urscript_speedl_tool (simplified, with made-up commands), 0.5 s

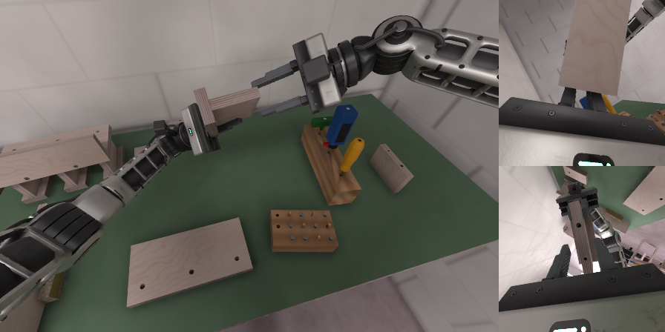R 25 216 344, -91 42 1, 29 64 -71, 42. L -33 277 373, 84 -53 -13, 29 64 -71, 17. Base. Head 0 50. Camera 538, 0 77 64, 100 0 0

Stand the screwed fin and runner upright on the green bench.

right: speedl(in_tool([0.001, 0.002, 0.073, -0.01, 0.01, 0.00]), a=5)
right: rq_move(158)
left: speedl(in_tool([0.000, 0.000, 0.000, 0.00, 0.00, 0.00]), a=5)
left: rq_move(255)
set_base([0.000, 0.000, 0.000])
set_head([0.00, 0.00])
